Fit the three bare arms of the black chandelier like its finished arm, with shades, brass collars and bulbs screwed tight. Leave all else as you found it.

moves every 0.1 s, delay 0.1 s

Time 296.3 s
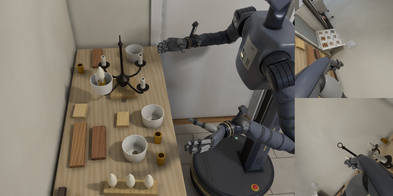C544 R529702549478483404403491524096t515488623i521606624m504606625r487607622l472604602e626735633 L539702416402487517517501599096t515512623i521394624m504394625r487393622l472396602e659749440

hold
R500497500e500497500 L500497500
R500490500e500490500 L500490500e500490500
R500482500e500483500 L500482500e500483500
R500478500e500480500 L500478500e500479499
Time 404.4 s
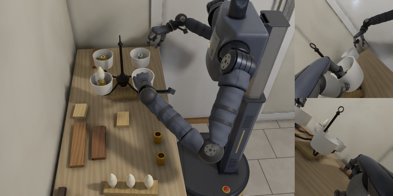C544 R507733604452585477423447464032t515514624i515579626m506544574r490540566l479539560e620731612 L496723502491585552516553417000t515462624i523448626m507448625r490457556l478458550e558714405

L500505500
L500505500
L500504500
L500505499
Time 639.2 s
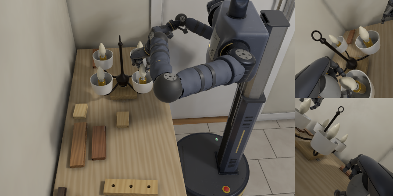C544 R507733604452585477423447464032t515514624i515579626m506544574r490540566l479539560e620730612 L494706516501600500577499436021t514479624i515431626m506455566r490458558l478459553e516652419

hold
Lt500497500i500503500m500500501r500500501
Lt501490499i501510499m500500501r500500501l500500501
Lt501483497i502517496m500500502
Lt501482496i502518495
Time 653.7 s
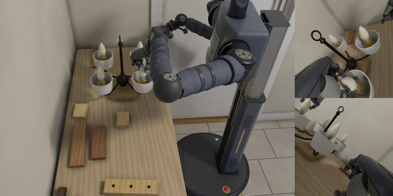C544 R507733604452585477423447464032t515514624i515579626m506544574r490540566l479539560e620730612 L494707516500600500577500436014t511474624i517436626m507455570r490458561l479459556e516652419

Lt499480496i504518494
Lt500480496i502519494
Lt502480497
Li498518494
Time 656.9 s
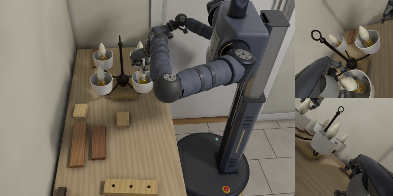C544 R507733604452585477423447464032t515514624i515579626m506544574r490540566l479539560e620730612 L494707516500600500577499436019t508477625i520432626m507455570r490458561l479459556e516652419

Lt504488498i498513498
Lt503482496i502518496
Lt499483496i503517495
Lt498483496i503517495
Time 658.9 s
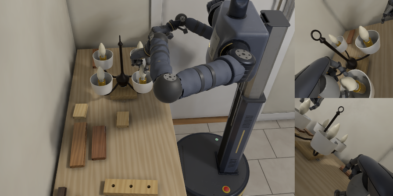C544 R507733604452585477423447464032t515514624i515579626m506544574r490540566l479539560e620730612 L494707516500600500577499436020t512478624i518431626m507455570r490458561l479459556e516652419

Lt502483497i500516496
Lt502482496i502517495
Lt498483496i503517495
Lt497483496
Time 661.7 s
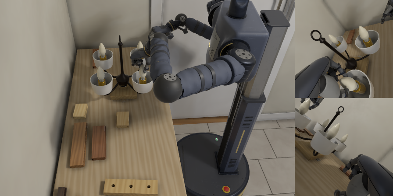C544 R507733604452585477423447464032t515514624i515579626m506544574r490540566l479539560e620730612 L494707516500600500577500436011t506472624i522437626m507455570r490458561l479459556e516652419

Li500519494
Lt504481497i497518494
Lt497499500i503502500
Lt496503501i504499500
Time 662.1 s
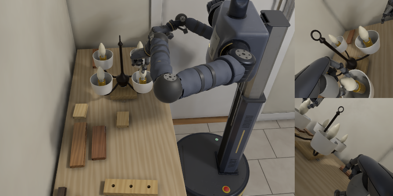C544 R507733604452585477423447464032t515514624i515579626m506544574r490540566l479539560e620730612 L494707516500600500577500436003t500467624i529441626m507455570r490458561l479459556e516652419

Li503498500
Lt501506500i499495500
Lt508508500i492492500
Lt514509500i486492500
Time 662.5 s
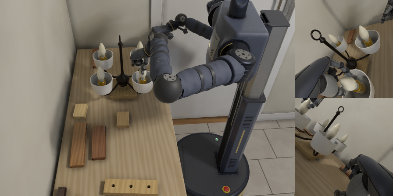C544 R506733604452585477423447464032t515514624i515579626m506544574r490540566l479539560e620730612 L494707516500600500577499436010t498471625i531438626m507455570r490458561l479459556e516652419

Lt515507500i486494500
Lt510499499i491502499
Lt505489498i497511498
Lt502482496i501518496
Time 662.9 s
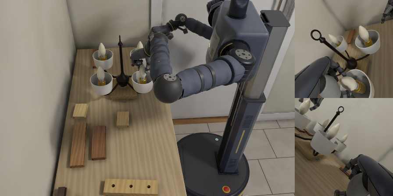C544 R507733604452585477423447464032t515514624i515579626m506544574r490540566l479539560e620730612 L494707516500600500577499436018t514477624i516433625m507455570r490458561l479459556e516652419

Lt498483496i502518495
Li503517495
Lt498483496i504517495
Lt498483496
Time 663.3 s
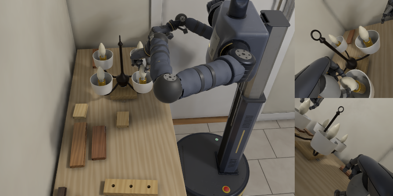C544 R507733604452585477423447464032t515514624i515579626m506544574r490540566l479539560e620730612 L494707516500600500577500436014t512474624i516436626m507455570r490458561l479459556e516652419

Lt498482496i504518494
Lt499481496i503518494
Lt500480497i503519495
Lt502480497
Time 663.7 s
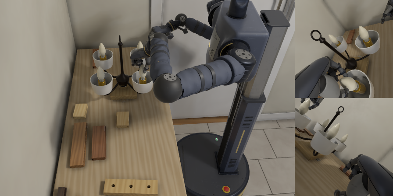C544 R507733604452585477423447464032t515514624i515579626m506544574r490540566l479539560e620730612 L494707516500600500577500436010t505471624i523438626m507455570r490458561l479459556e516652419

Li498519494
Lt497498500i502503499
Lt496501501i503500500
Lt496503501i504498500
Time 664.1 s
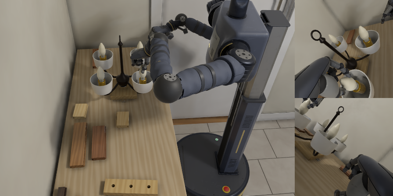C544 R507733604452585477423447464032t515514624i515579626m506544574r490540566l479539560e620730612 L494707516500600500577500436004t499467624i530441626m507455570r490458561l479459556e516652419

Lt499504500i501496500
L500501500t505507500i495493500
Lt513509500i488492500
Lt516508500i485493500
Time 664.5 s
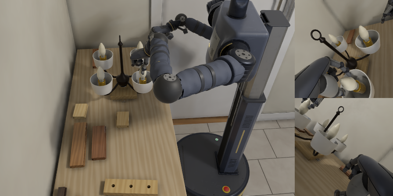C544 R507733604452585477423447464032t515514624i515579626m506544574r490540566l479539560e620730612 L494707516500600500577499436012t500473625i529436626m507455570r490458561l479459556e516652419

Lt512503499i489499499
Lt507494498i495507498
Lt503485497i500515497
Lt502482496i502518496
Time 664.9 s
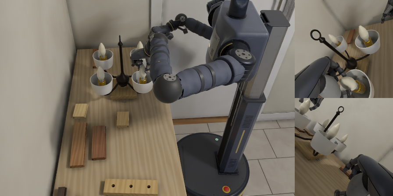C544 R507733604452585477423447464032t515514624i515579626m506544574r490540566l479539560e620730612 L494707516500600500577499436016t514476624i516434625m507455570r490458561l479459556e516652419

Lt498483497
Li503517495
Lt497483496
Lt498482495i504518494
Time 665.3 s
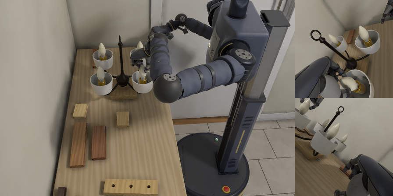C544 R507733604452585477423447464032t515514624i515579626m506544574r490540566l479539560e620730612 L494707516500600500577500436014t512474624i517436626m507455570r490458561l479459556e516652419

Lt498481496
Lt500480496i503518494
Lt502480497i501518494
Lt503480497i499518494
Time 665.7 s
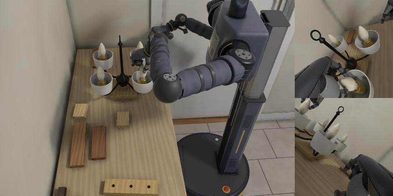C544 R507733604452585477423447464032t515514624i515579626m506544574r490540566l479539560e620730612 L494707516500600500577500436009t504471624i525438626m507455570r490458561l479459556e516652419

Li496518495
Lt497500500i503501500
Lt496503500i505499500
Lt497504501i504497500
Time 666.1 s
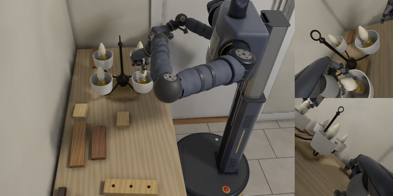C544 R507733604452585477423447464032t515514624i515579626m506544574r490540566l479539560e620730612 L494707516500600500577500436004t499468624i530441626m507455570r490458561l479459556e516652419

Lt502506500i498494500
Lt510508500i491492500
Lt515508500i485492500
Lt514505500i487496500
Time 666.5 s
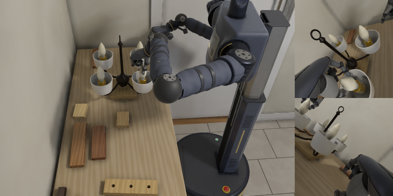C544 R507733604452585477423447464032t515514624i515579626m506544574r490540566l479539560e620730612 L494707516500600500577499436015t503475624i526434626m507455570r490458561l479459556e516652419

Lt508497499i492503499
Lt504488498i498513498
Lt502482496i501518496
Lt498483496i502517495
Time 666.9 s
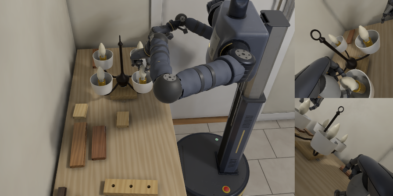C544 R507733604452585477423447464032t515514624i515579626m506544574r490540566l479539560e620730612 L494707516500600500577499436015t514475624i515435626m507455570r490458561l479459556e516652419

Li503517495
Lt498483496i504517495
Lt499482496i505517494
Lt499481496
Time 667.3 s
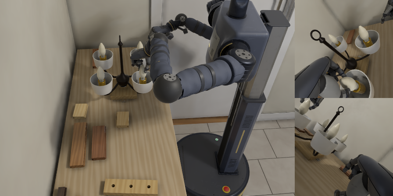C544 R507733604452585477423447464032t515514624i515579626m506544574r490540566l479539560e620730612 L494707516500600500577500436013t510474624i517436626m507455570r490458561l479459556e516652419

Lt500480496i503518494
Lt501480497i502518495
Lt502480497i500519495
hold
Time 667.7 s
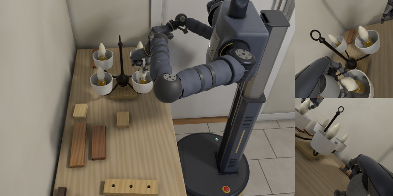C544 R507733604452585477423447464032t515514624i515579626m506544574r490540566l479539560e620730612 L494707516500600500577500436007t502469624i526439626m507455570r490458561l479459556e516652419

Lt497499501i503502500
Lt496502500i505500499
Lt496503500i505498499
Lt500504500i501496500
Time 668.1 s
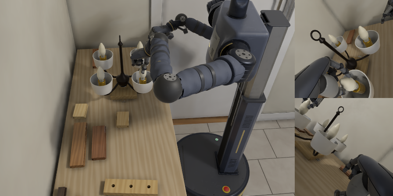C544 R507733604452585477423447464032t515514624i515579626m506544574r490540566l479539560e620730612 L494707516500600500577500436006t498469624i531441626m507455570r490458561l479459556e516652419

Lt507508500i494493500
Lt514509500i487492500
Lt515507500i485494500
Lt511501500i490500500
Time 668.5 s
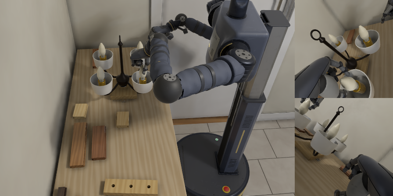C544 R507733604452585477423447464032t515514624i515579626m506544574r490540566l479539560e620730612 L494707516500600500577499436018t507477624i523433626m507455570r490458561l479459556e516652419

Lt506491498i496509498
Lt503483497i501517497
L500500500t502482496i502517496
Lt498483496i503517495
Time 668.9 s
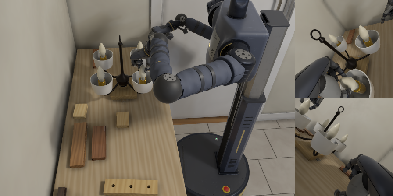C544 R507733604452585477423447464032t515514624i515579626m506544574r490540566l479539560e620730612 L494707516500600500577500436014t514475624i516436626m507455570r490458561l479459556e516652419

Lt497483496
Li503517494
Lt498482496i503517494
Lt499480496i503518494
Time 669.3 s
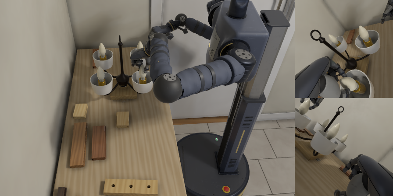C544 R507733604452585477423447464032t515514624i515579626m506544574r490540566l479539560e620730612 L494707516500600500577500436013t509474624i518437626m507455570r490458561l479459556e516652419

Lt500480497i503518495
Lt502480497i501518495
Lt504480497i499518494
Lt505482497i496517494
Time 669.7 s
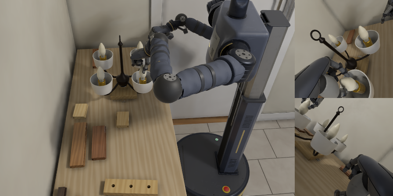C544 R507733604452585477423447464032t515514624i515579626m506544574r490540566l479539560e620730612 L494707516500600500577500436006t502469624i527440626m507455570r490458561l479459556e516652419

Lt496500500i503500500
Lt495503500i504497500
Lt497505500i502496500
Lt504507500i497493500
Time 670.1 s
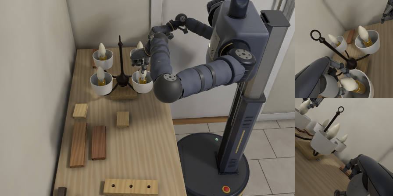C544 R507733604452585477423447464032t515514624i515579626m506544574r490540566l479539560e620730612 L494707516500600500577499436006t497469624i532440626m507455570r490458561l479459556e516652419

Lt511509500i489492500
Lt515508500i485493500
Lt513504500i488497500
Lt508496499i494505499
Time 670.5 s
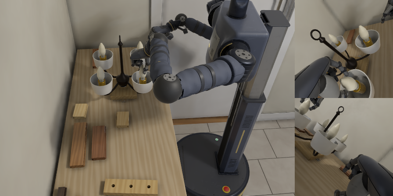C544 R507733604452585477423447464032t515514624i515579626m506544574r490540566l479539560e620730612 L494707516500600500577499436019t509478624i519432626m507455570r490458561l479459556e516652419

Lt504486498i499514497
Lt502482497i501518496
Lt498483496i502517495
Li503517495
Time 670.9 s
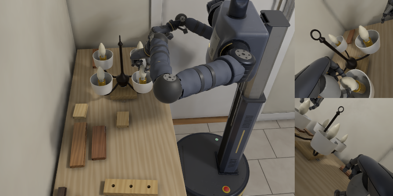C544 R507733604452585477423447464032t515514624i515579626m506544574r490540566l479539560e620730612 L494707516500600500577500436014t514474624i515436625m507455570r490458561l479459556e516652419

Lt498483496i504517495
Lt498482496i505517495
Lt498481496i504518494
Lt499480496i503518494
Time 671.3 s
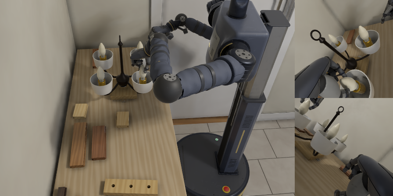C544 R507733604452585477423447464032t515514624i515579626m506544574r490540566l479539560e620730612 L494707516500600500577500436012t508473624i520437626m507455570r490458561l479459556e516652419

Lt501480497i501518495
Lt503480497i500518494
Li497518494
Lt497499500i503502500
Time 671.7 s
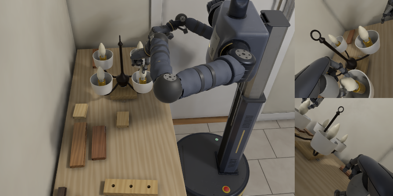C544 R507733604452585477423447464032t515514624i515579626m506544574r490540566l479539560e620730612 L494707516500600500577500436004t501467624i528441626m507455570r490458561l479459556e516652419

Lt496503500i504499500
Lt496504500i503498500
Lt501506500i499495500
Lt508508500i492492500
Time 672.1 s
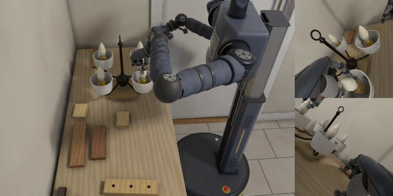C544 R507733604452585477423447464032t515514624i515579626m506544574r490540566l479539560e620730612 L494707516500600500577499436007t496470624i532440626m507455570r490458561l479459556e516652419

Lt514509500i486492500
Lt515506500i486494500
Lt510499499i491501499
Lt505489499i497511498
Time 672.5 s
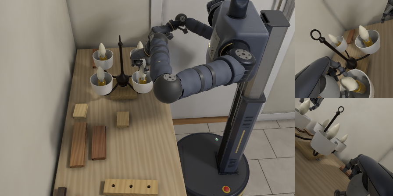C544 R507733604452585477423447464032t515514624i515579626m506544574r490540566l479539560e620730612 L494707516500600500577499436020t512478624i517431626m507455570r490458561l479459556e516652419

Lt502483497i501518496
Lt498483497i502517496
L500501500t498484496i503517495
L500501500t498484496i504517495
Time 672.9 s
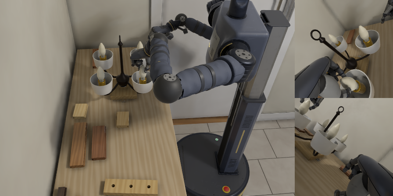C544 R507733604452585477423447464032t515514624i515579626m506544574r490540566l479539560e620730612 L494707516500600500577500436013t513474624i515436626m507455570r490458561l479459556e516652419

Lt498483496
Lt498482496i504517494
Lt499481496i503518494
Lt500480497i503518495
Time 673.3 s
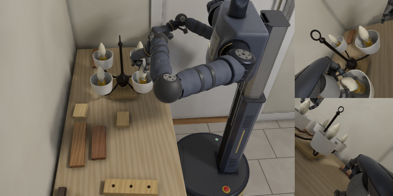C544 R507733604452585477423447464032t515514624i515579626m506544574r490540566l479539560e620730612 L494707516500600500577500436012t507473624i520437626m507455570r490458561l479459556e516652419

Lt502480497i501518494
Lt504481498i499518495
Lt498498501i504503500
Lt497502500i504500500
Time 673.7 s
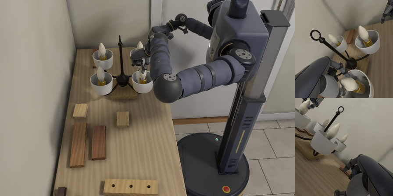C544 R507733604452585477423447464032t515514624i515579626m506544574r490540566l479539560e620730612 L494707516500600500577500436003t500467624i528442626m507455570r490458561l479459556e516652419

Lt496504500i504498500
Lt499505500i501496500
Lt505507500i495493500
Lt513508500i488491500
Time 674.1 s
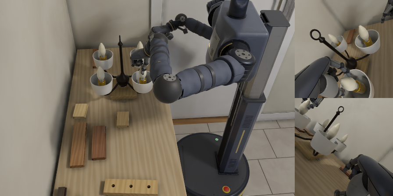C544 R506733604452585477423447464032t515514624i515579626m506544574r490540566l479539560e620730612 L494708516501600500577499436009t497471624i532439626m507455570r490458561l479459556e516652419

Lt516507500i485493500
Lt512503500i489498500
Lt507494499i495507499
Lt503485497i500516496
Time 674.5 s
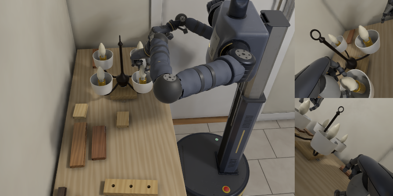C544 R507733604452585477423447464032t515514624i515579626m506544574r490540566l479539560e620730612 L494708516500600500577499436019t513478624i516432626m507455570r490458561l479459556e516652419

Lt502482496i502518495
Lt498483496i502517495
Lt497483496i503517495
Li504517495
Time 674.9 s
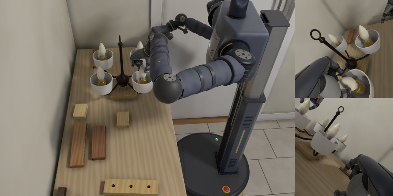C544 R507733604452585477423447464032t515514624i515579626m506544574r490540566l479539560e620730612 L494708516500600500577499436014t513474624i516436626m507455570r490458561l479459556e516652419

Lt498482496
Lt499481496i503518494
Lt500480496i502518494
Lt501480497i502519495
